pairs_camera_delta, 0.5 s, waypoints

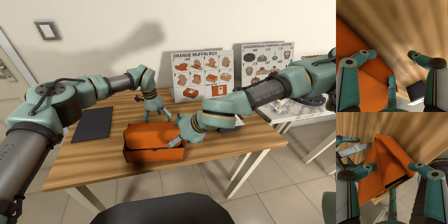R 43 91 529, -32 38 87, 18 92 -34, 80, tips 0 -48 147, 42 24 146, -40 26 146. L -42 34 678, 20 70 69, -6 -69 72, 80, tips 0 48 147, 42 -23 146, -41 -23 147. Base. Head -8 40. Camera 527, 0 -77 -64

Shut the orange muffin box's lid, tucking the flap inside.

R: position x=-1 y=+7 z=+4 rotation rx=+0.4 ry=+0.5 rz=+0.9 grip=-2 thumb thumb_x=+0 thumb_y=+2 thumb_z=+0 index index_x=+0 index_y=+0 index_z=+0 middle middle_x=-2 middle_y=-5 middle_z=+0 | L: position x=+1 y=+0 z=+0 rotation rx=+0.1 ry=-0.1 rz=-0.1 grip=+1 thumb thumb_x=+0 thumb_y=+0 thumb_z=+0 index index_x=-2 index_y=-1 index_z=+0 middle middle_x=-1 middle_y=-2 middle_z=-1 | base forward=+0 left=+0 turn_left=+0.0
